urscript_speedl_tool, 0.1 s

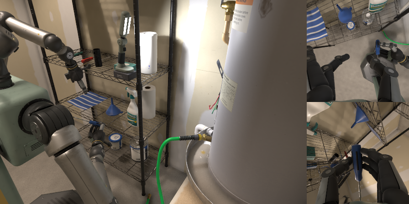R -335 700 983, -20 -8 98, -65 76 -7, 20, tips 0 -21 145, 23 15 146, 0 17 146, -23 17 146. L -411 487 1054, 12 96 27, 58 15 -80, 42, tips 0 31 145, 23 -103 129, 0 -29 146, -23 -102 129. Camera 1355, 0 48 88, 100 0 0

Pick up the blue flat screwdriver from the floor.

speedl(in_tool([0.000, 0.000, 0.000, 0.00, 0.00, 0.00]), a=5) # right
rq_move(244) # right
set_thumb([0.000, 0.000, 0.000]) # right
set_index([0.000, 0.000, 0.000]) # right
set_middle([0.000, 0.000, 0.000]) # right
set_ring([0.000, 0.000, 0.000]) # right
speedl(in_tool([-0.047, 0.162, 0.160, -0.01, -0.61, 0.30]), a=5) # left
rq_move(170) # left
set_thumb([0.000, 0.000, 0.000]) # left
set_index([0.000, 0.000, 0.000]) # left
set_middle([0.000, 0.000, 0.000]) # left
set_ring([0.000, 0.000, 0.000]) # left
